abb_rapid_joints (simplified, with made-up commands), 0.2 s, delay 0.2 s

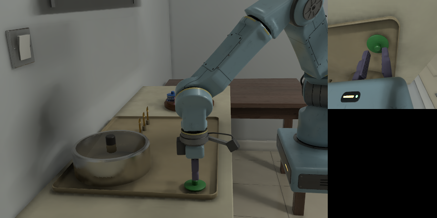R joints -63 42 -28 99 14 52 1, 443 367 49, 0 1 -100, -11 99 1, 29. Torso joints 527. Base. Camera 369 1107 457, 18 -94 -30, -98 -18 -5
MoveAbsJ [-62.5,42.4,-28.0,99.5,13.6,52.2,0.7], v10, fine, tool0;
g_MoveTo 28.7;
Set_torso [527.2];
Set_base [0.0,0.0,0.0];

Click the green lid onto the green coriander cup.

MoveAbsJ [-61.6,44.1,-26.9,100.0,15.4,49.5,0.5], v50, fine, tool0;
Set_base [0.1,-0.2,0.0];
